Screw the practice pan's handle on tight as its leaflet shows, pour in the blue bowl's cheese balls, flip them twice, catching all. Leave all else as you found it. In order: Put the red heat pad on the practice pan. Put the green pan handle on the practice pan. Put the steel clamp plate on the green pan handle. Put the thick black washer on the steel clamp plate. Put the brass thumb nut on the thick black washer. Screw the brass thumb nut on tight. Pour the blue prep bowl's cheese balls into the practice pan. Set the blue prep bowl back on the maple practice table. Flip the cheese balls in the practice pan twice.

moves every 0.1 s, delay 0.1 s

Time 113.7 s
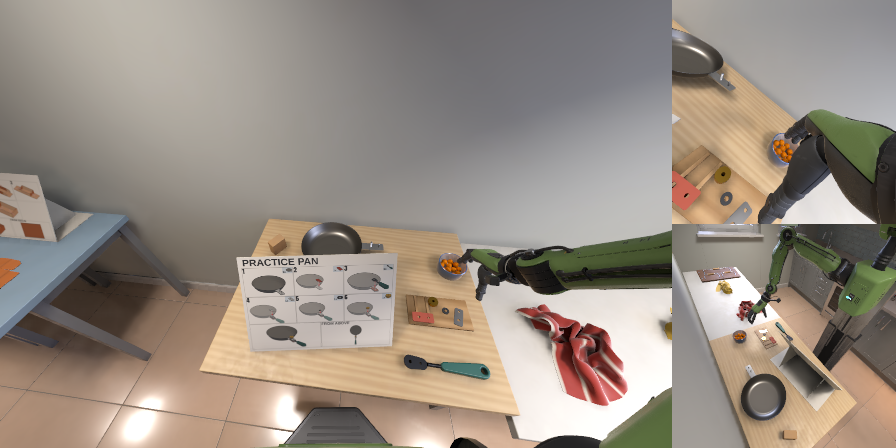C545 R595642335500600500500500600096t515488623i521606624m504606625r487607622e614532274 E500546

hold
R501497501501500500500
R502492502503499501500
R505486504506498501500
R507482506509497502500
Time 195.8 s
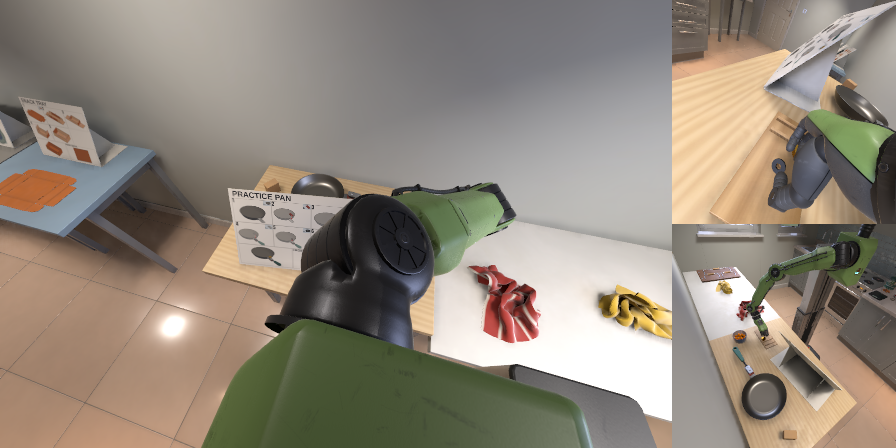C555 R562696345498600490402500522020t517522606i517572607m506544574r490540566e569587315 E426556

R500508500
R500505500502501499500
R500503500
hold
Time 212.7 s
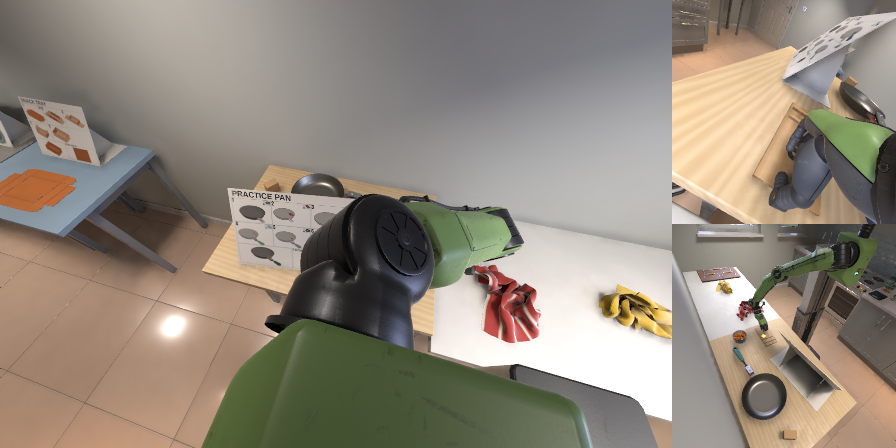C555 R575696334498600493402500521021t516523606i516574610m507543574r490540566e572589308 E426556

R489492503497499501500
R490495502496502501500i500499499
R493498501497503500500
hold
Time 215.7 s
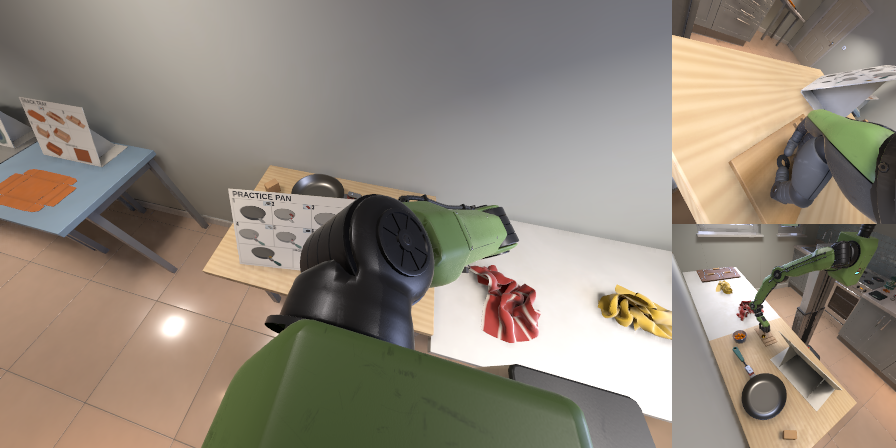C555 R570699339496598519401499488007t517530607i518561608m507543574r490540566e571592308 E426556

Rt500500499i500499499
Rt501503498i501496498m500500498r500500497
Rm500500497
R500498500m500500497r500500497
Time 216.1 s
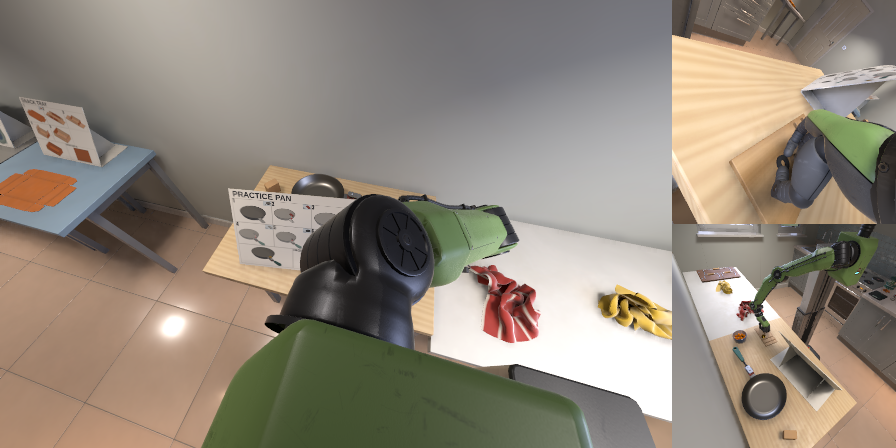C555 R570699339496598519401499488007t518530606i518562608m507544572r490540564e570592308 E426556

R500496500499499501500t500503499m500500497r500500497
R500494500498498501500i501495498m500500497r500500497
R500493500m500500497r500500497
R500491500498498501500
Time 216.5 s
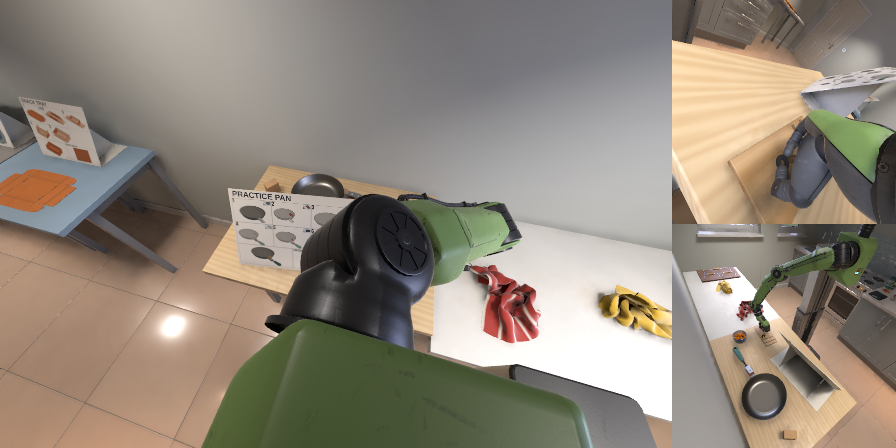C555 R570697339495598517401497486007t518531607i518561608m507544568r490540560e571590309 E426556

R500489500497498501500m500500497r500501498
R500488500496498501500
R500486501496497502500
R500485501496497502500m500501498r500501498
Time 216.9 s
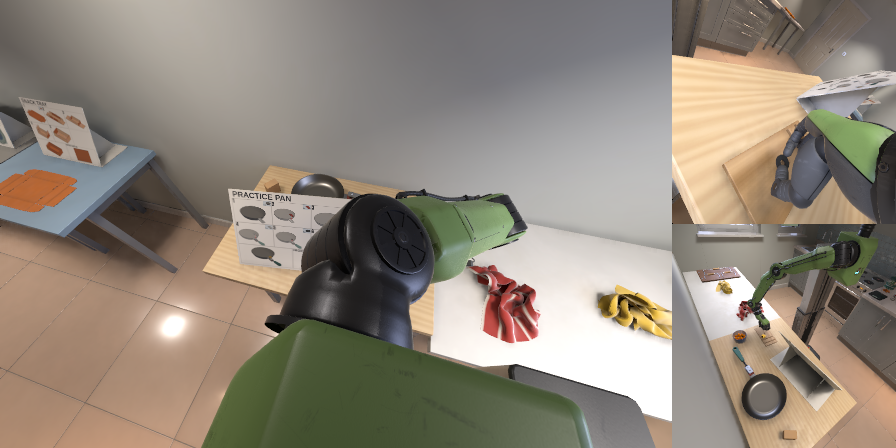C555 R570692339492599512402495482007t518531607i518561608m507544566r490541559e572586311 E426556

R500486500496497502500
R500491500
hold
hold
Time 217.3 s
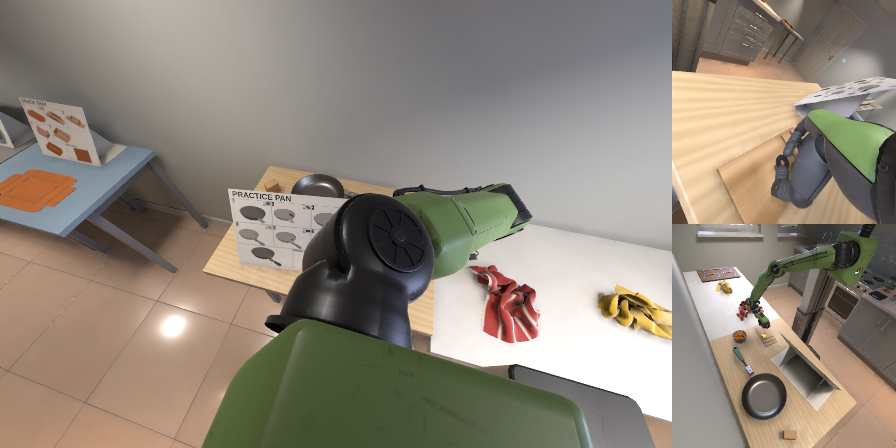C555 R570689339491599509402493481007t518531607i518561608m507545564r490542557e572583313 E426556

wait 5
R497498504498501500500
R494497510497501500500
R490496517496502499500
R487495522495503498500
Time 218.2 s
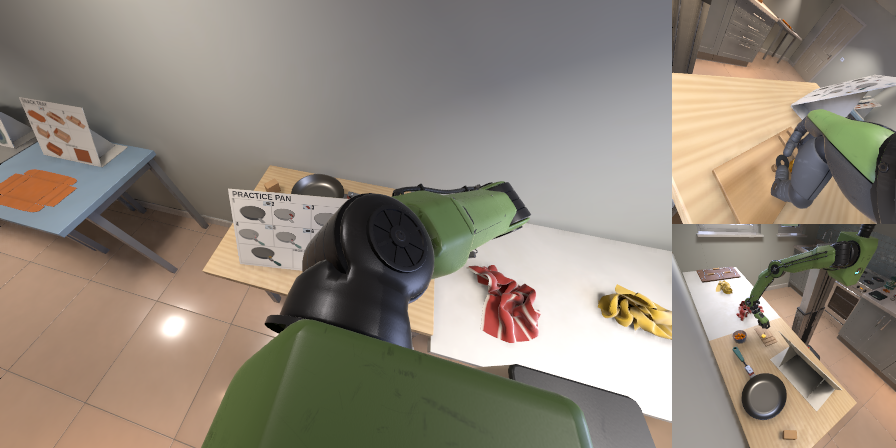C555 R568687342491599506402492482007t518531607i518561608m507545564r490542557e571582316 E426556

R482492529494505497500
R478490535494507496500
R476489538494508495500
R476489538495508495500
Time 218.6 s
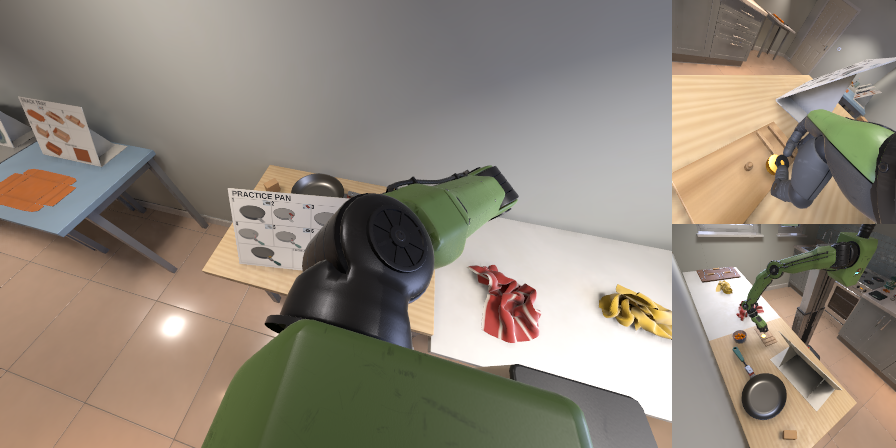C555 R559683356497600497400497492007t518531607i518561608m507545564r490542557e566579326 E426556

R476489537496509495500
R476489537497510495500
R475489537497510494500
R476489536498510494500
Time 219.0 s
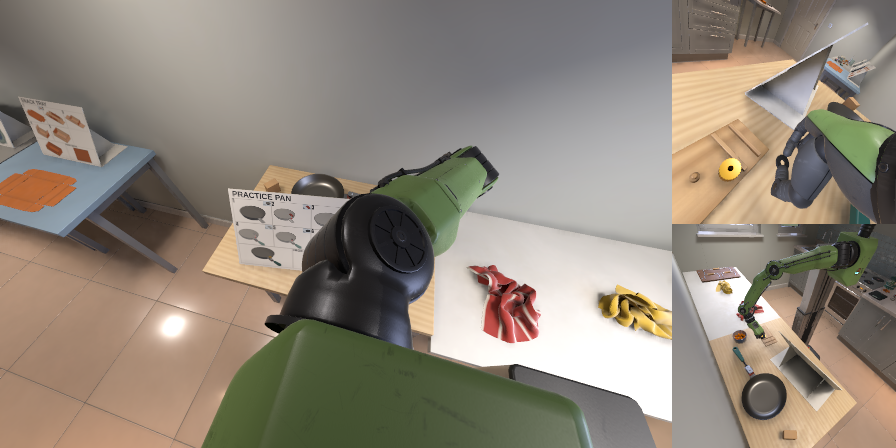C555 R550679371504600491400505505007t518531607i518561608m507545564r490542557e558575334 E426556

R479490531499509495500
R483492525499507497500
R490495515500504498500
hold
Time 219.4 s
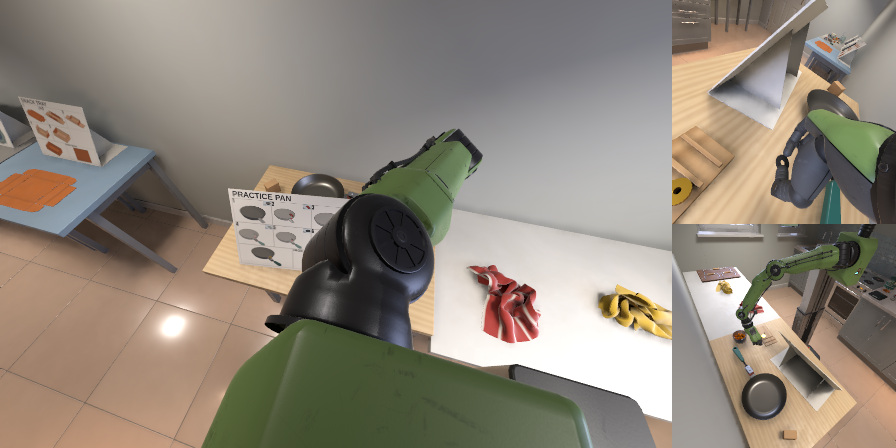C555 R543675381509599489402510515007t518531607i518561608m507545564r490542557e553572340 E426556

hold
hold
hold
hold
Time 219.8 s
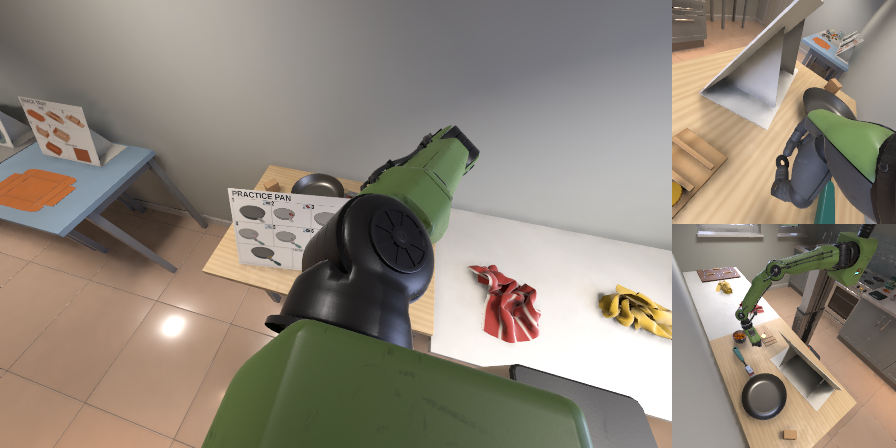C555 R543675382509599489402511515007t518531607i518561608m507545564r490542557e553572340 E426556

hold
hold
R500499499
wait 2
R499501499
R499508499e500508500
R500517499e500517499
R501524500e501523499
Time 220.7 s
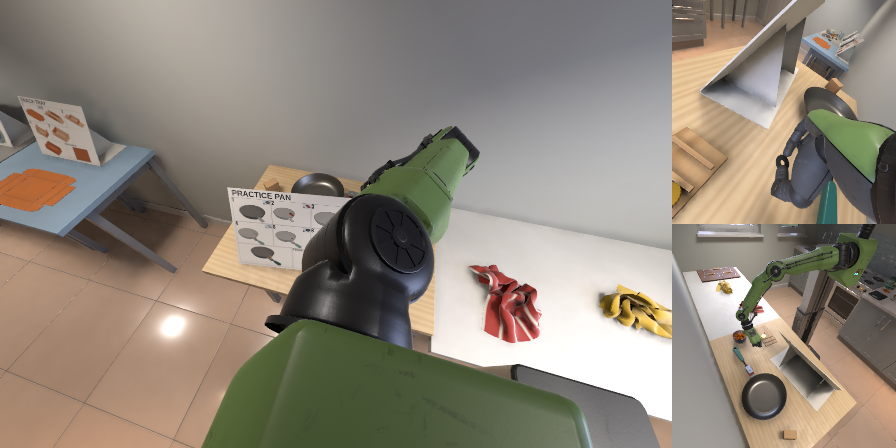C555 R543676382509599489402511516007t518531607i518561608m507545564r490542557e553571340 E426556

R500525501e500525499
R500521501e499523501
R500514501e499516501
hold
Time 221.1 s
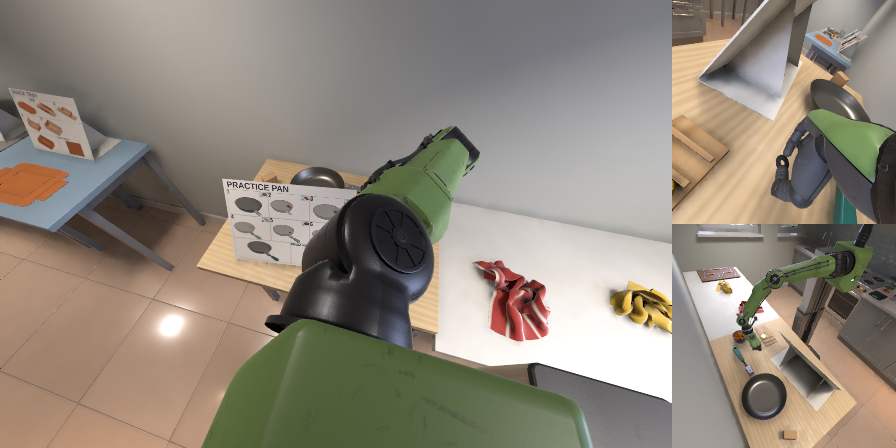C555 R543675382509599489402511515007t518531607i518561608m507545564r490542557e553572340 E426556

hold
hold
hold
hold
R498498503500501500500
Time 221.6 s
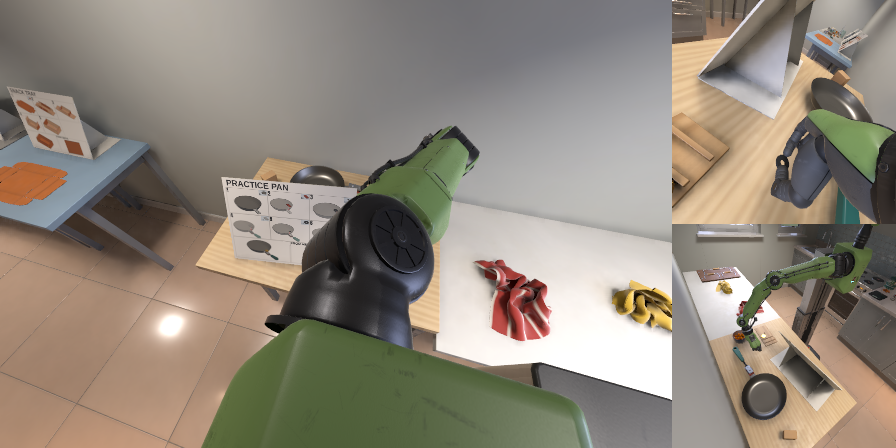C555 R543675382509599489402511515007t518531607i518561608m507545564r490542557e553572340 E426556

R495496507499503499500
R491493512499504499500
R489491515499505498500
R485488522499507497500
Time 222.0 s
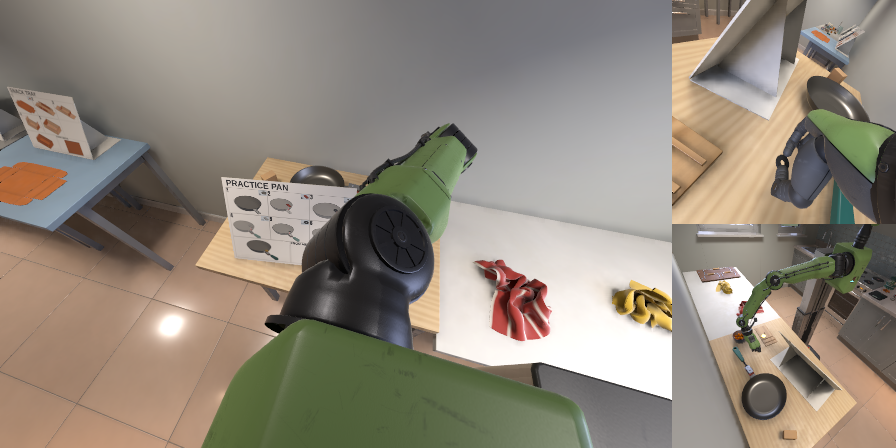C555 R540673386510599487403513521007t518531607i518561608m507545564r490542557e551571342 E426556

R481484528500509497500
R476481535501512497500
R473481539502515496500
R472484543506519496500
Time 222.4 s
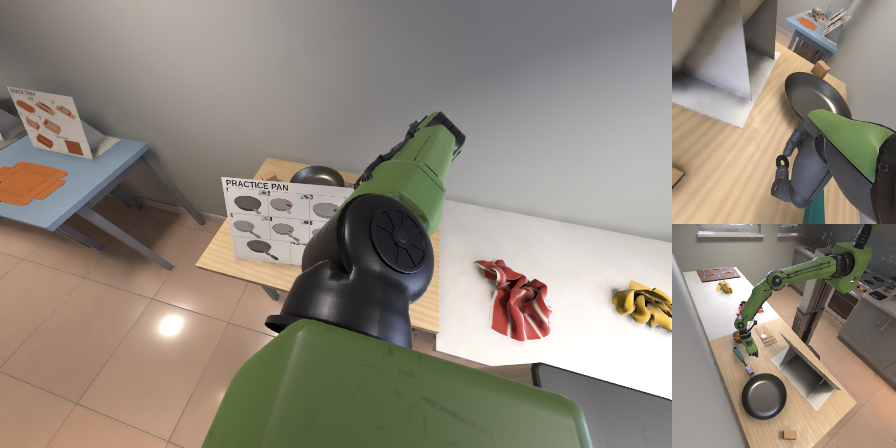C555 R532667398512598486407516534007t518531607i518561608m507545564r490542557e543566348 E426556

R473490543509521496500
R475497539513523497500
R478503533516523497500
R485507523515520498500
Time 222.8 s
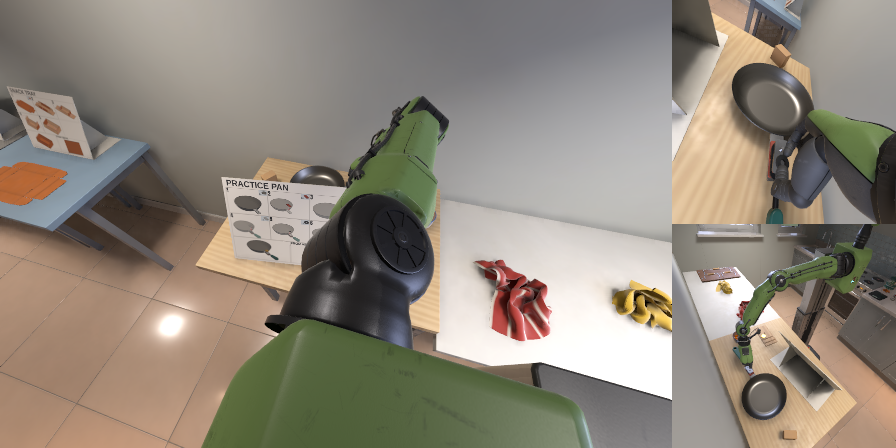C555 R521663415515599495423514562007t518531607i519561608m507545564r490542557e537563351 E426556

R491509512513516499500
R496509504510510500500
R498508501508506500500
R500507500505503501500
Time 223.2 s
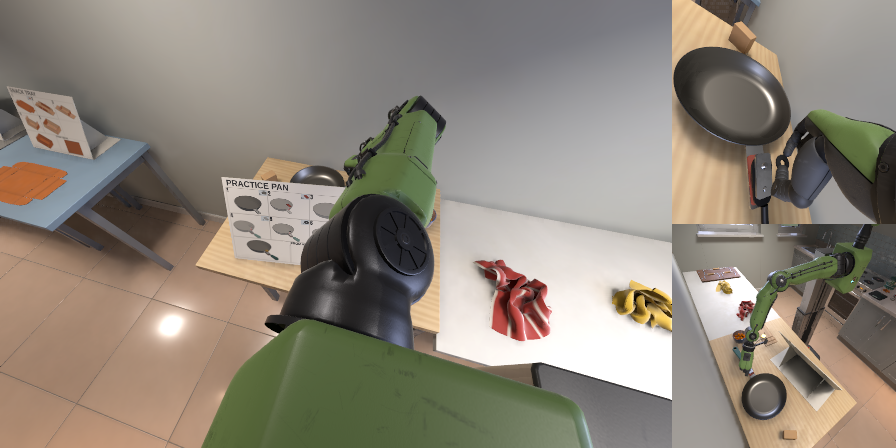C555 R518667420516598509438503578007t518531607i519561608m507545564r490542557e538565350 E426556

R500506499503501501500
R500504499502500501500
hold
hold
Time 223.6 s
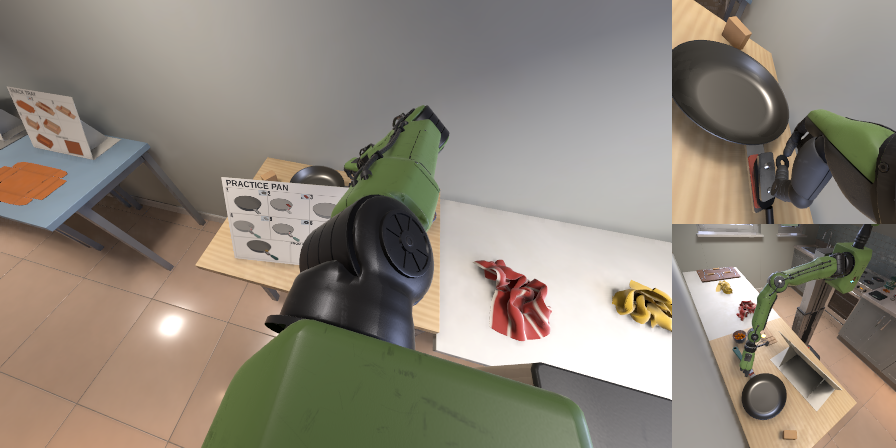C555 R517669420515598512439500579007t518531607i519561608m507545564r490542557e540568349 E426556

hold
hold
R499501497t499503497
R498502494499500499500
R498502493
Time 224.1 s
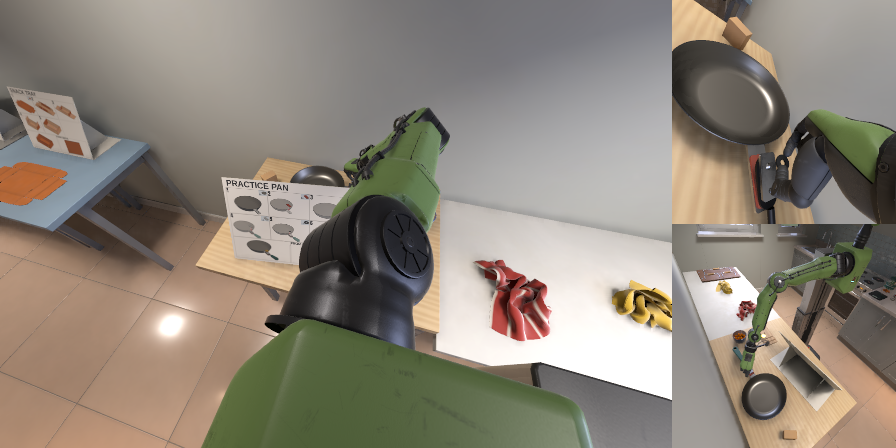C555 R517670419515598512439500579007t518531607i518562608m507545564r490542557e540568349 E426556

R498503494499500499500
R498503495
R499504497
R500503499501499500500
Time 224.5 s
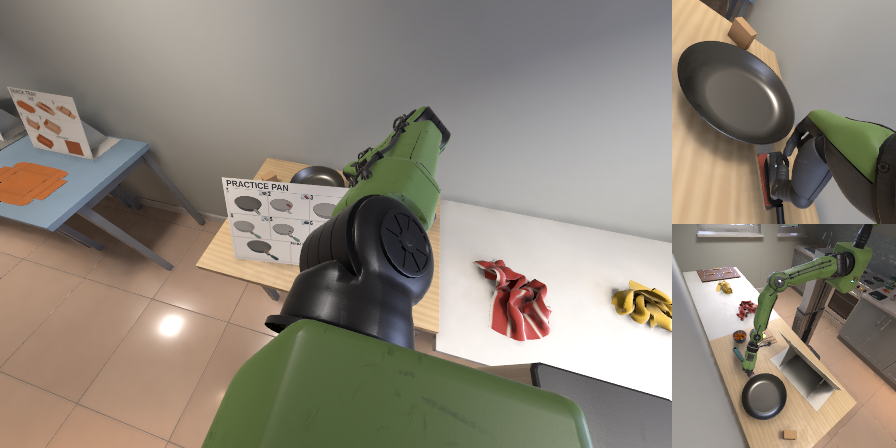C555 R517671417516598511439501579007t518531606i518562608m507545564r490542557e540568349 E426556

R500503500
R500503500501498501500
R500504499501498501500
hold
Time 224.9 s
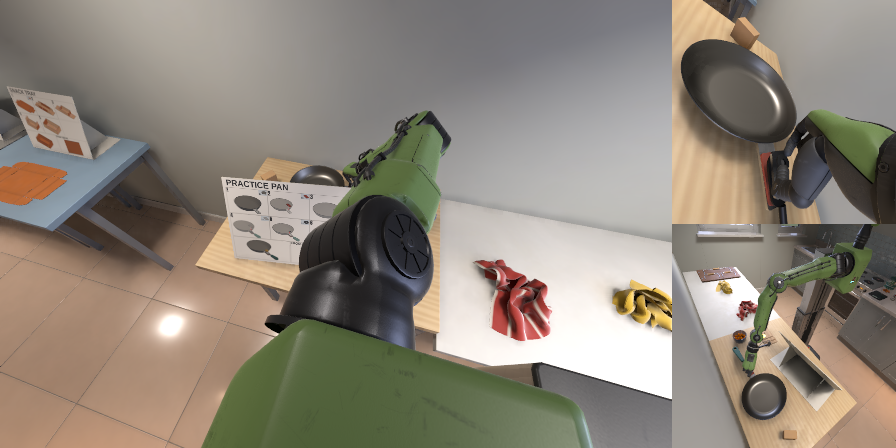C555 R517672417515598513437499577007t518531606i518562608m507545564r490542557e541570348 E426556

hold
hold
hold
hold
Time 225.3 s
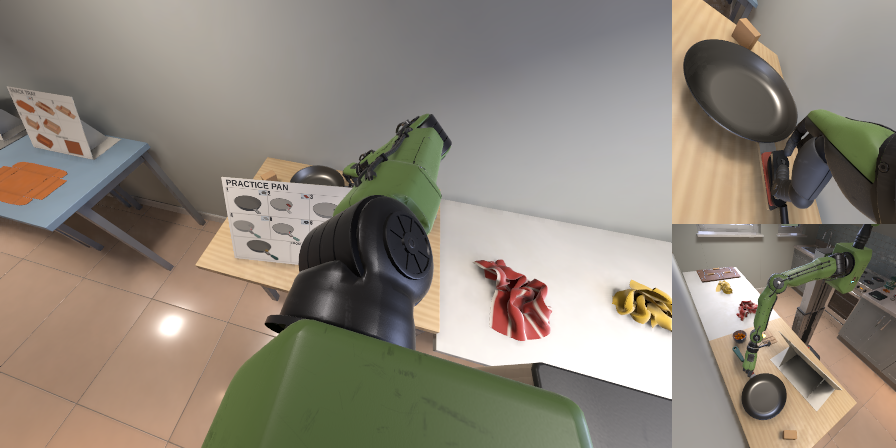C555 R517672417515598513437499577007t518531606i518562608m507545564r490542557e542570347 E426556

R500500500
Ri500495498
Rt500501499i500498499
Rt500499500i501500500
Rt500498500i500502500
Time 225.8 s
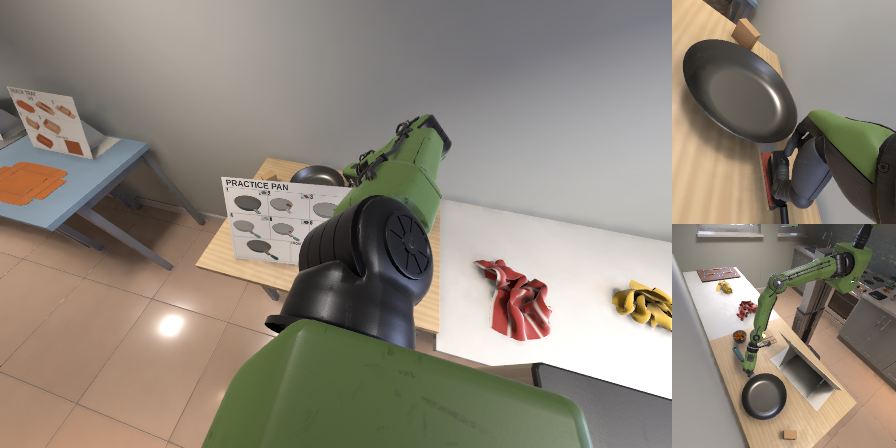C555 R517672417515598513437499577007t518531606i518562608m507545564r490542557e542571347 E426556

Rt500496501i500503500
Rt499496500i499505500
Rt499492500i499511500m500499503r500499503
Rt499492501i498512500m500499506r500499505
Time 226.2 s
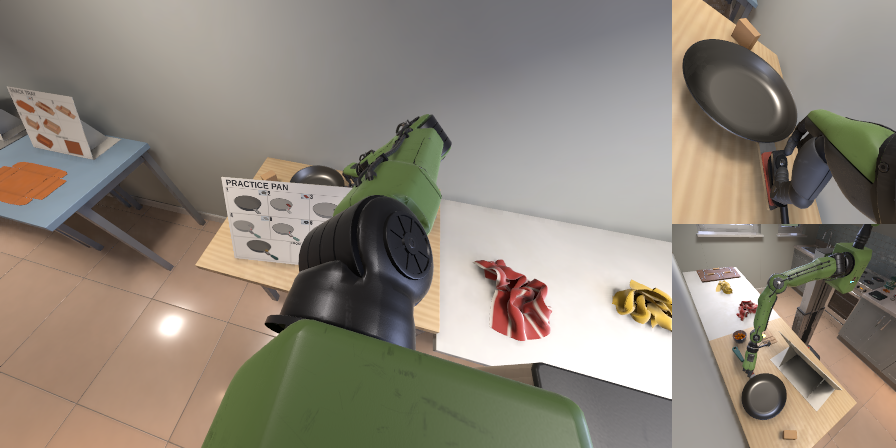C555 R517672417515598513437499577015t517526606i518567608m507544565r490542557e542571347 E426556

Rt500494500i498511500m500500506r500499505
Rt500498500i499505500m500500506r500499505
Ri500499500m500500504r500499504
Ri500497500m500500503
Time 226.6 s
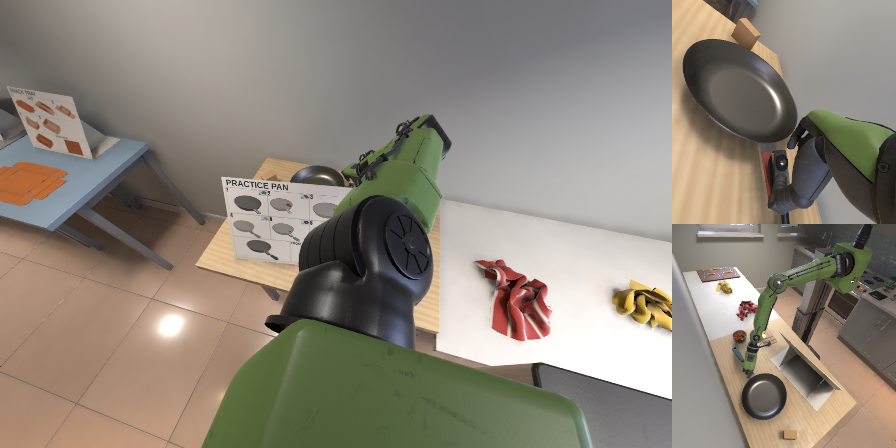C555 R517672417515598513437499577025t517520607i516577608m507544572r490540563e542571347 E426556

Rr500500502
hold
Ri500499500
R500497500m500500501
R500494500498500499500
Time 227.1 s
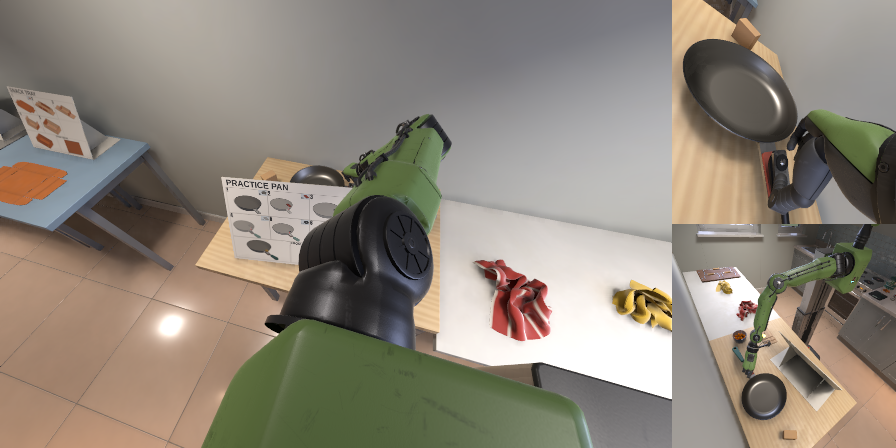C555 R517672417515598513437499577023t517521607i516574608m507544574r490540566e542570347 E426556

R500490501496500498500
R499488501494500497500
R499485501491498498500
R500482499487495500500
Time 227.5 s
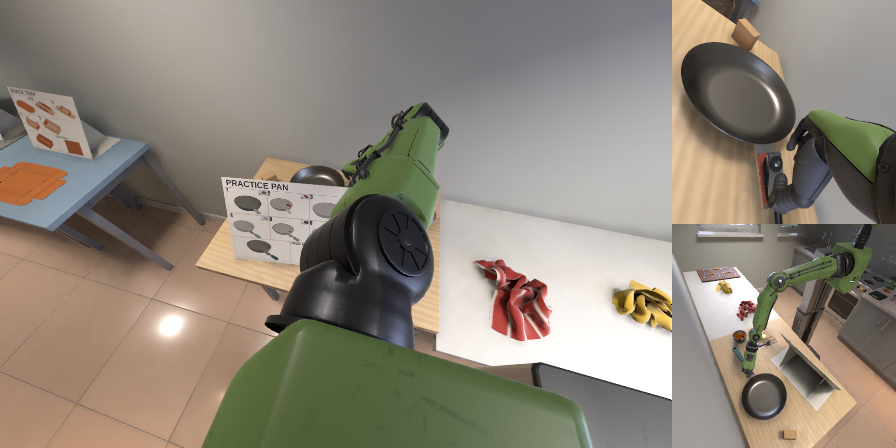C555 R517667418518598505436508576023t517521607i516573608m507544574r490540566e536563351 E426556

R504482495484491502500
R508484487484487504500
R513491477485484505500
R518497467486482507500
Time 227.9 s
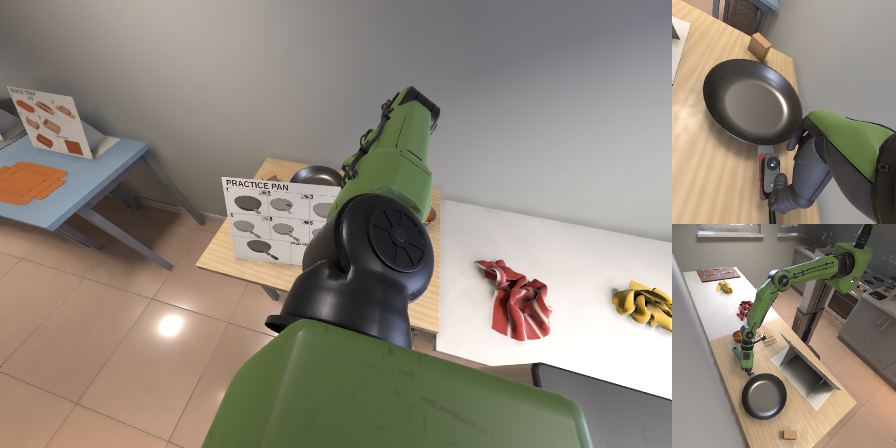C555 R519662414515598488425519564023t517521607i516573608m507544574r490540566e535561352 E426556

R522506462488484506500
R524514461492488505500
R524522462496491504500
R524525465499494503500
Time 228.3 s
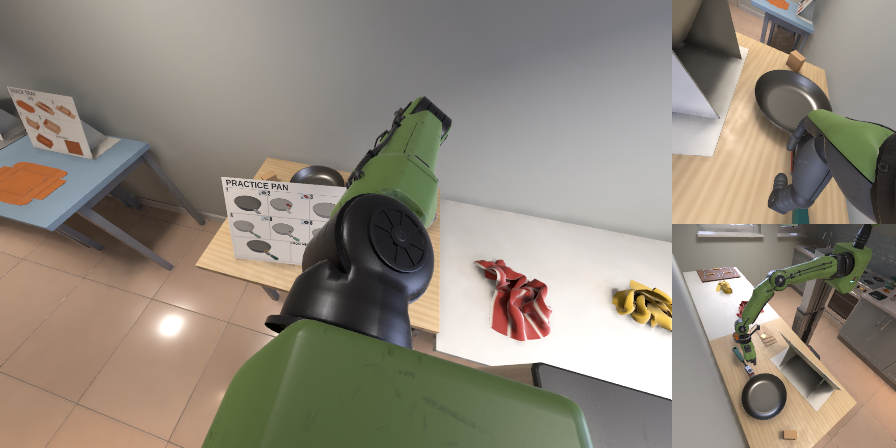C555 R528665398511597477413520544023t517521607i516573608m507544574r490540566e543566348 E426556

R522524469501496502500
R518520475502498501500
R511513484
R504506493
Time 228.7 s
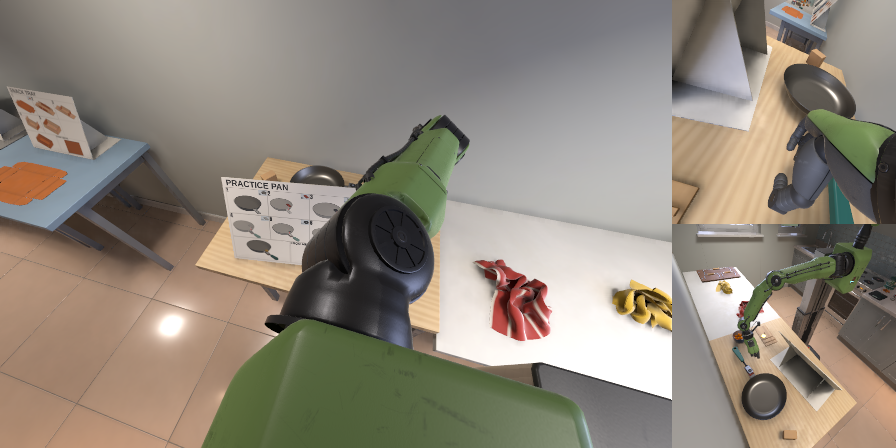C555 R536675386509597479410517540023t517521607i516573608m507544574r490540566e550570343 E426556

R500501498500499500500
hold
hold
hold
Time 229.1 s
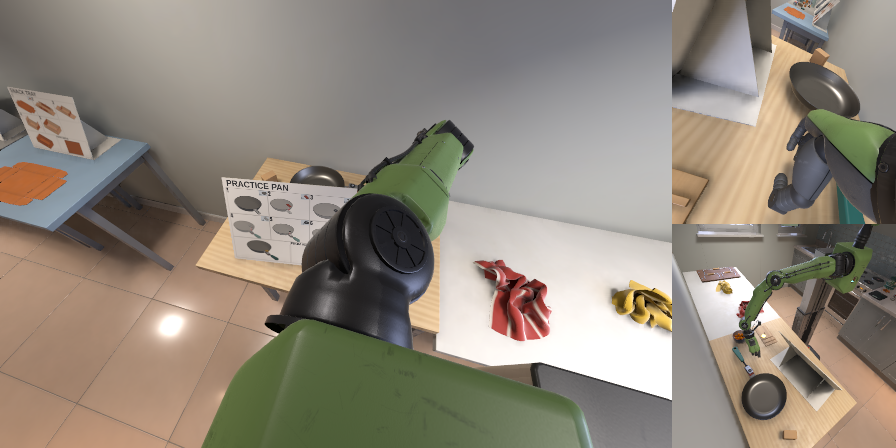C555 R536676386509597479410517539023t517521607i516573608m507544574r490540566e550571342 E426556

R500497500
R500490500e500491500
R500482500e500483500
R500476499e499477501
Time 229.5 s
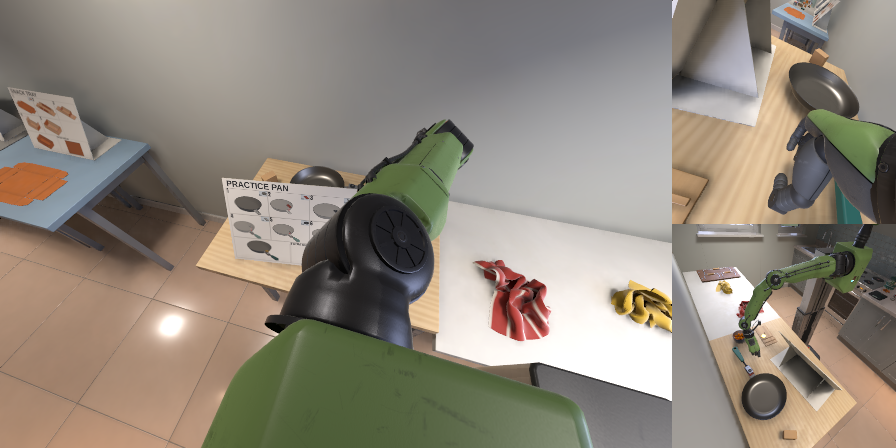C555 R536675386509597479410517539023t517521607i516573608m507544574r490540566e550569342 E426556

R499475499e500476500
R500479499e500479500
R500487499e501487499
hold
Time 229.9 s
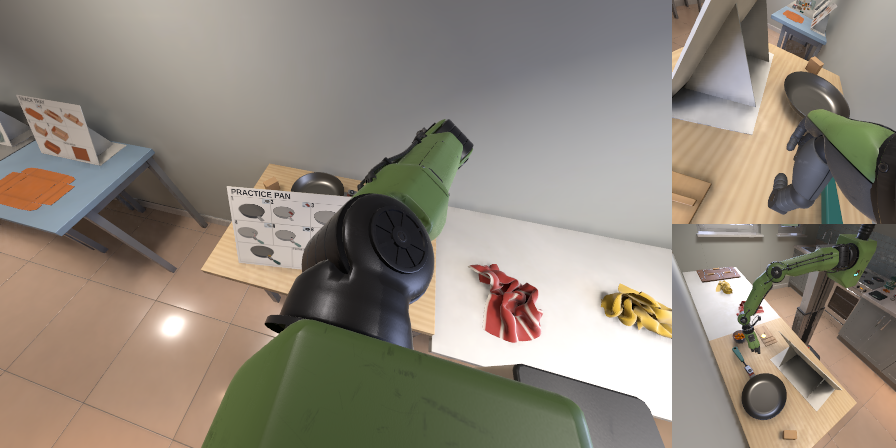C555 R537675386509597479410517539023t517521607i516573608m507544574r490540566e550571343 E426556

hold
hold
hold
hold
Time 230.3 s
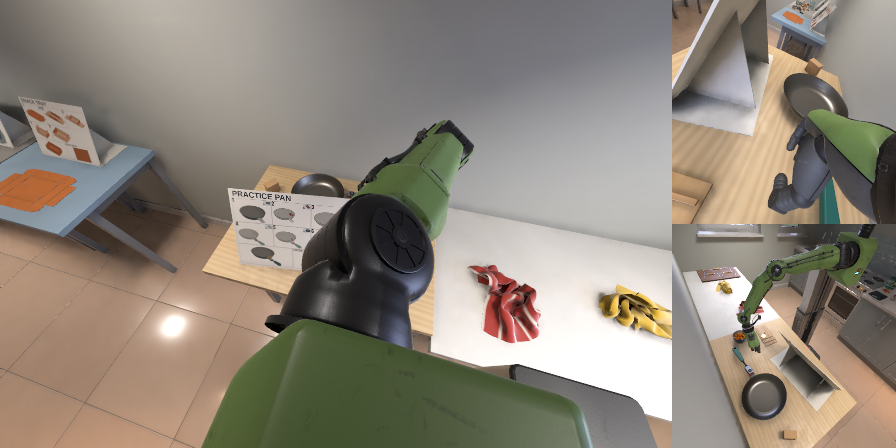C555 R537675386509597479410517539023t517521607i516573608m507544574r490540566e550571342 E426556

Rt500499501i500501502
Rt501495508i500508510m499501511
Rt501485516i501520517m498513534
Rt500474516i505527514m499543548
Rt499474509i507522506m500558538
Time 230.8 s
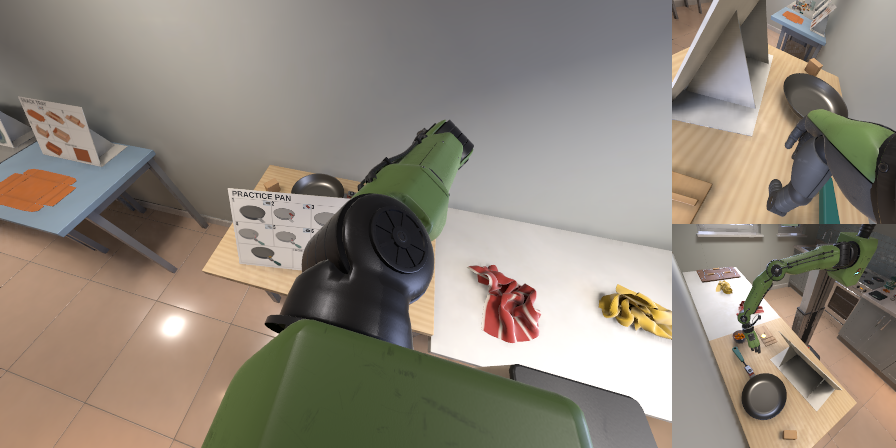C555 R537675386509597479410517539054t518506622i517594625m505556609r490540566e550571342 E426556

Rt498483501m502548517
Rt498492498i503504499m501527502
hold
hold
